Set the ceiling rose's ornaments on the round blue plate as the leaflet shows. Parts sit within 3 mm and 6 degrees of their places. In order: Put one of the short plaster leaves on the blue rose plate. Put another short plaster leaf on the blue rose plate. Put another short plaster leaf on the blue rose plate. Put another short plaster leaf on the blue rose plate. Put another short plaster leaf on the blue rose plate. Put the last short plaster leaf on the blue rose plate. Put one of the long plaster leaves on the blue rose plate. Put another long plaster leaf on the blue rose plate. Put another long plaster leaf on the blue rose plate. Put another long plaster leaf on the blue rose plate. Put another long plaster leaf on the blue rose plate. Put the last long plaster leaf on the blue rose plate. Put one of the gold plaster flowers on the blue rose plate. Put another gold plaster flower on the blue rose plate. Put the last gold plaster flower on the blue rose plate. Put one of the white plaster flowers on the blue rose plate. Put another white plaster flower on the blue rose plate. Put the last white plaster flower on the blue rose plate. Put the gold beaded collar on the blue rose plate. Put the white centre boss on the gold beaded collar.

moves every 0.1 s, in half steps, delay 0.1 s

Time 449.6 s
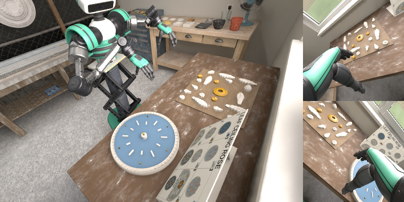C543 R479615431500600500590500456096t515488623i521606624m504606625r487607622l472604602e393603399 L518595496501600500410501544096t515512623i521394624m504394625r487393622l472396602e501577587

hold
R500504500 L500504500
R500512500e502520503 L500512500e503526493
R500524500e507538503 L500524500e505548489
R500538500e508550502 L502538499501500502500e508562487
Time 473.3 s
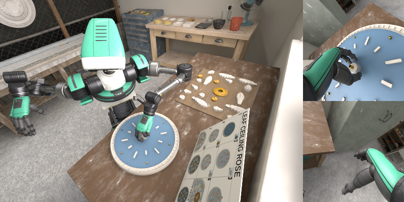C543 R354617350499600503512503401096t515488623i521606624m504607626r488607621l472604602e303617423 L475661356501600499554501584044t519481624i526421626m504422626r490458559l478460553e542621441

Lt497504500r500501507l501502504
L500496500t498501500r500501505l500500504
L500488500i499500500r500501503
L500476500r500500502l500500502
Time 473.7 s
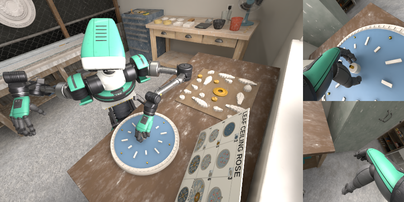C543 R354617350499600503512503401096t515488623i521606624m504607626r488607621l472604602e303617423 L475660356501600499554501584049t515485624i524421625m506421625r490460565l478461558e542621441

L500464500r500500501
L501456502
L504460502
L512468507
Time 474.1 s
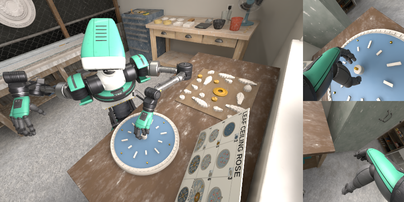C543 R354617350499600503512503401096t515488623i521606624m504607626r488607621l472604602e303617423 L475652356501600499554501584049t515485624i524421625m506421625r490460566l478461559e542618440

L537480523e513494537
L564492541e521498570
L581500556e521504592
L586498563t500497500i500503500m501503500
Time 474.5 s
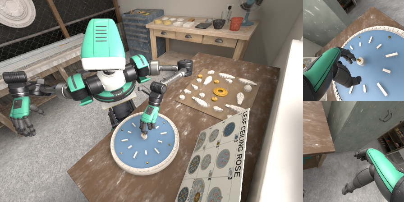C543 R354617350499600503512503401096t515488623i521606624m504607626r488607621l472604602e303618423 L485649362501600498554501584049t515485624i524421625m506421625r490460566l478461559e544618448

L586500567t500496500i500502500m500502500
L585500568t501487498i499506499m500506498r500500498l501499498
L582500572t500498500i500501500m500502500r500500499l501500500
L577500576t500502500r500500501l500500501
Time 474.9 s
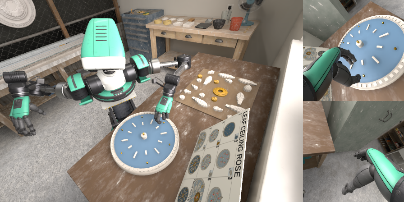C543 R354617350499600503512503401096t515488623i521606624m504607626r488607621l472604602e303617423 L505649378500600498554501584035t516476623i523426625m506426624r490460565l479461558e546619476

L575500580i500499501m500498501r500500501
L574500581m500499500
L570500583
L569500584e462500583
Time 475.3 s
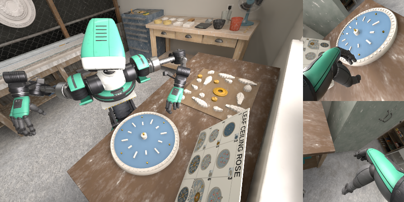C543 R354617350499600503512503401096t515488623i521606624m504607626r488607621l472604602e303617423 L519649394500600498554501584042t515481624i523425626m506425625r490460566l478461560e541619492

L566500588
L563500590
L560500592
L556500595
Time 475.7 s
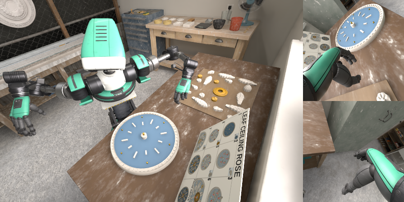C543 R354617350499600503512503401096t515488623i521606624m504607626r488607621l472604602e303617423 L533649413501600498554502584042t515481624i523425626m506425625r490460566l478461560e531619510

L553500597e449508553
L549500597503498501500e451510545
L545504595e454506538
L540510591e456506535
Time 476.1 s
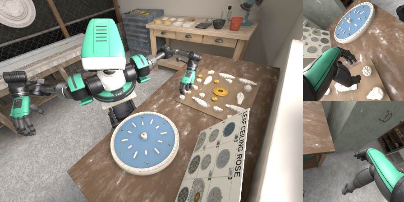C543 R354617350499600503512503401096t515488623i521606624m504607626r488607621l472604602e303618423 L544650436500600498553502585042t515481624i523425626m506425625r490460566l478461560e517620524

L530520574e465506526
L519530553
L510532529
L506528513
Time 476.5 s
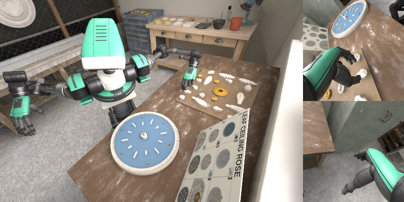C543 R354617350499600503512503401096t515488623i521606624m504607626r488607621l472604602e303617423 L549655447500600498553501585042t515481624i523425626m506425625r490460566l478461560e512621528

L503516505
hold
hold
hold
L500512500502502499500
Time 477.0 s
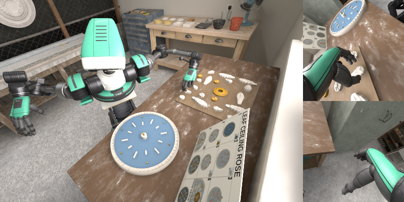C543 R354617350499600503512503401096t515488623i521606624m504607626r488607621l472604602e303617423 L549658448500600499553501585042t515481624i523425626m506425625r490460566l478461560e511621528

L498524501502504499500
L499528503
L499526503
L498520501
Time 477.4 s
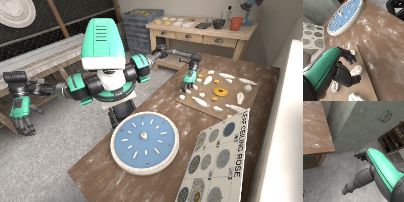C543 R354617350499600503512503401096t515488623i521606624m504607626r488607621l472604602e303617423 L549662449501600499554500584042t515481624i523425626m506425625r490460566l478461560e510621528

L500514500
L500508500
hold
hold
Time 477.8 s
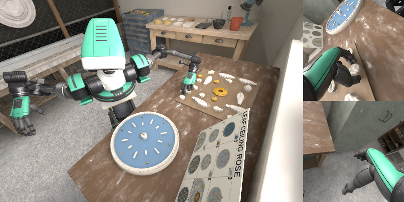C543 R354617350499600503512503401096t515488623i521606624m504607626r488607621l472604602e303617423 L549665449501600499554500584042t515481624i523425626m506425625r490460566l478461560e510621529

Lt500498500i500504499m500503500
Lt500492500i500510499m500508500
Lt500494500i501506500m500506500
Lt500493499i500503500m500502499r500500499l501500499
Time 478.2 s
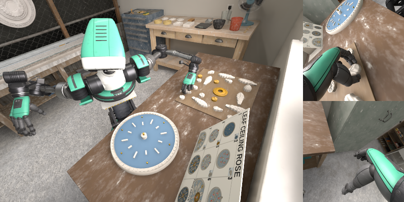C543 R354617350499600503512503401096t515488623i521606624m504607626r488607621l472604602e303617423 L549665449501600499554500584030t515476624i524431625m506431625r490460566l478461560e510621529

Lt501484496i499507498m500505497r500500497l501500497
Lt502475492i498513496m500510496
Lt503476492i498514496m500511496r500500497l501500497
Lt503476492i498515496m499512497r500500497l501500497
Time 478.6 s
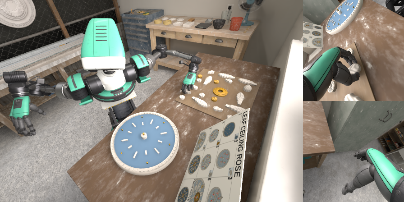C543 R354617350499600503512503401096t515488623i521606624m504607626r488607621l472604602e303617423 L549665449501600499554500584026t515473623i524432625m506432624r490460563l479461557e510621529

Lr500500497
Lr500500497l500500498
Lt503475492m500511496r500500497l500500498
L500496500
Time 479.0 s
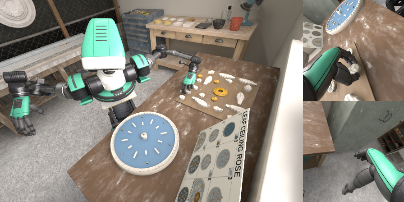C543 R354617350499600503512503401096t515488623i521606624m504607626r488607621l472604602e303617423 L549665449501600499554500584026t515473624i523432625m506433625r491460559l479461554e510621529

L500482500
L498464497500502500500r499499498l500499499
L490444485500504500500
L480432467500508500500e527502482
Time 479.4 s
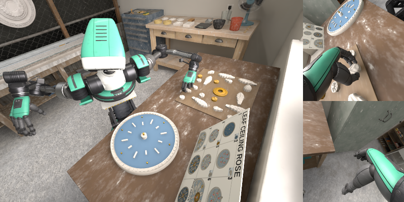C543 R354617350499600503512503401096t515488623i521606624m504607626r488607621l472604602e303617423 L549660448501600499555500583026t515473624i523432625m506433625r490460557l479460552e510621528

L466444443500516500500t504475492r500498499l500499499
L452464421500522500500
L442482414500526500500
L435496414500526500500
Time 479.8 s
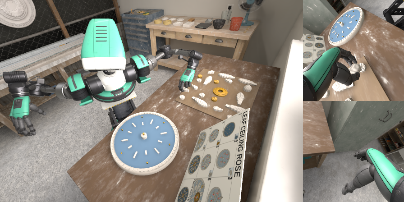C543 R354617350499600503512503401096t515488623i521606624m504607626r488607621l472604602e303618423 L541649435501600500566499576026t516473624i523432625m506433625r490458556l478459551e519620523

L430500414498526501500
L427500417498524501500
L425500420498524501500
L423502424498524501500
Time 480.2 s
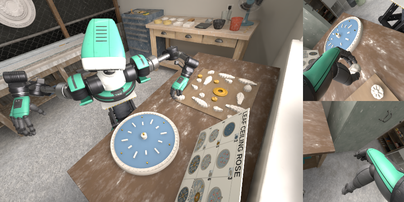C543 R354617350499600503512503401096t515488623i521606624m504607626r488607621l472604602e303618423 L526649416501600500579499562026t516473624i523432625m506433625r490458556l478459551e531619510

L419502427500526500500
L416500429500526500500
L414500433498524501500
L412500437498524501500e528496402
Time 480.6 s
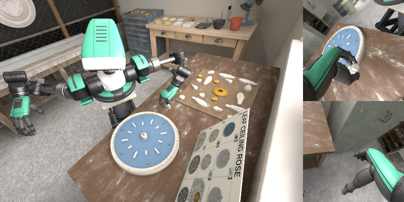C543 R354617350499600503512503401096t515488623i521606624m504607626r488607621l472604602e303618423 L508649401501600500589499545026t516473624i523432625m506433625r490458556l478459551e542619491

L408500442498524501500e519492396
L407498444497524499500e512494396
L405502448498524501500e503496394
L408506453498524501500
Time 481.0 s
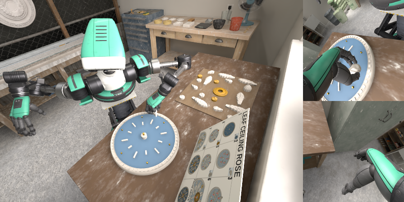C543 R354617350499600503512503401096t515488623i521606624m504607626r488607621l472604602e303617423 L488650388501600500596499528026t516473624i523432625m506433625r490458556l478459551e546618468

L423516465498520501500
L443522476498516501500
L467524486
L483524492498504501500
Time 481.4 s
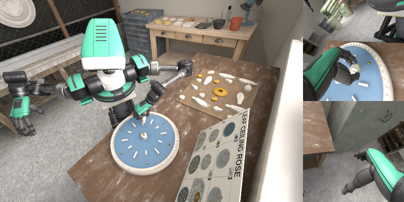C543 R354617350499600503512503401096t515488623i521606624m504607626r488607621l472604602e303617423 L473653381501600499599499515026t516473624i523432625m506433625r490458556l478459551e545619449

L493516497
hold
hold
hold
L499506506500496500500
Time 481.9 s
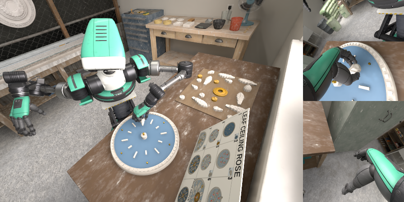C543 R354617350499600503512503401096t515488623i521606624m504607626r488607621l472604602e303617423 L472656380501600499599499514026t516473624i523432625m506433625r490458556l478459551e544620447

L497514507500494500500
L498516504t502475492r500499499l500499500
L499514503500498500500
L501512502
